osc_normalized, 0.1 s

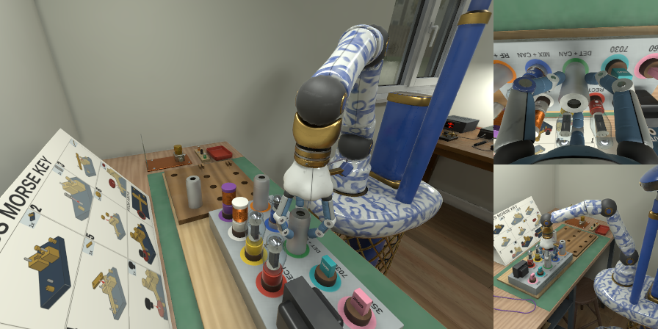R 461 249 123, 0 -1 -100, 49 87 -1, 37, tips 0 -27 145, 20 13 145, -22 19 146. Base. Camera 704 531 434, -36 -83 -44, -92 39 1

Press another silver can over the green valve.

[0.000, 0.000, 0.006, 0.000, 0.000, 0.000, 0.46, 0.000, 0.000, 0.000, 0.000, 0.000, 0.000, 0.000, 0.000, 0.000, 0.000, 0.000, 0.000]
